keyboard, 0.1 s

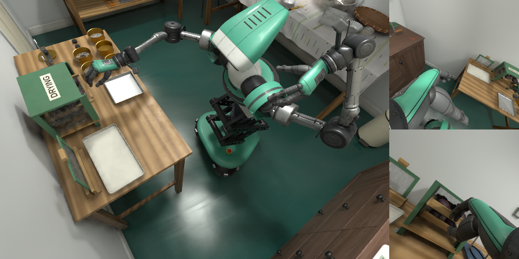R -407 732 651, -56 73 -39, -60 -68 -41, 17, tips 15 31 124, 24 63 125, 7 63 125, -10 40 66, -21 39 60. L 296 459 451, -67 63 39, 30 -24 92, 96, tips 15 12 123, 21 -106 124, 4 -106 125, -13 -107 122, -28 -104 102. Base. Camera 891, 7 86 50, 100 -8 0

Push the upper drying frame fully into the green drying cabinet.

R> a6 f1 s3 x1
